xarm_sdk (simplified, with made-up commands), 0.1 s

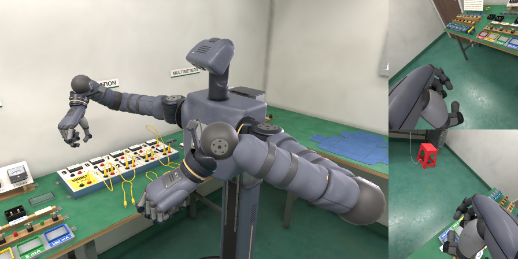R 462 -251 364, -9 18 -98, 88 48 1, 13, tips 18 27 106, 17 67 108, 7 44 75, -10 40 66, -21 39 60. L 472 243 371, -8 -20 -98, -92 38 0, 14, tips 17 -27 107, 17 -67 107, 6 -43 74, -10 -40 66, -21 -39 60. Base. Camera 751 664 776, -61 -69 -37, -75 66 0
right.set_servo_cartesian([462.4, -251.5, 364.0, 179.4, -11.7, 118.9])
right.set_gripper_position(118)
right.move_thumb(17.6, 26.9, 106.1)
right.move_index(17.4, 66.8, 107.7)
right.move_middle(6.6, 43.6, 74.6)
right.move_ring(-9.9, 40.0, 65.7)
right.move_little(-21.4, 38.8, 59.7)
left.set_servo_cartesian([471.5, 242.9, 370.7, 179.9, -12.3, -112.4])
left.set_gripper_position(120)
left.move_thumb(17.1, -26.7, 106.6)
left.move_index(17.4, -67.2, 107.4)
left.move_middle(6.1, -43.3, 74.1)
left.move_ring(-9.7, -40.3, 66.0)
left.move_little(-21.4, -38.7, 59.8)
base.move(0.0, 0.0, 0.0)

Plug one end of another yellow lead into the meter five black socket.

right.set_servo_cartesian([450.1, -256.1, 353.6, 178.6, -10.9, 128.2])
right.set_gripper_position(121)
right.move_thumb(17.5, 26.3, 106.1)
right.move_middle(6.6, 43.6, 74.7)
right.move_ring(-10.0, 40.0, 65.7)
right.move_little(-20.5, 39.2, 59.4)
left.set_servo_cartesian([472.0, 242.6, 370.5, 179.9, -12.2, -112.3])
left.set_gripper_position(116)
left.move_index(17.2, -67.4, 107.1)
left.move_middle(6.6, -43.4, 74.2)
left.move_ring(-9.8, -40.4, 65.5)
left.move_little(-21.2, -38.6, 59.8)
base.move(-0.1, 0.0, 0.0)
